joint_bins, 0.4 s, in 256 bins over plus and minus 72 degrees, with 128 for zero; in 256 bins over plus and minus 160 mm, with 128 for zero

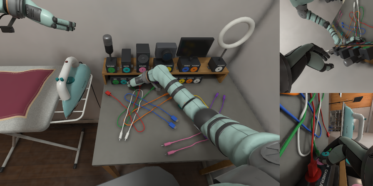R joints 38 24 -15 67 91 -64 -89, 614 -165 32, 63 11 -77, -8 99 7, 12, tips 13 22 104, 13 56 106, 5 36 62. L joints 84 32 -32 46 147 -100 -101, 637 47 380, 53 -66 -53, 78 63 0, 20, tips 13 -23 105, 18 -55 105, 4 -56 105. Torso joints 266. Base. Head -19 46. Camera 122 -27 606, 57 -22 -79, -32 -95 3

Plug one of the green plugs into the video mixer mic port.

130 126 127 119 128 129 127 36 128 128 128 128 128 128 128 128 128 128 128 128 128 128 128 128 64 128 128 128 128 128 128 128 128 128 128 128 128 128 128 128
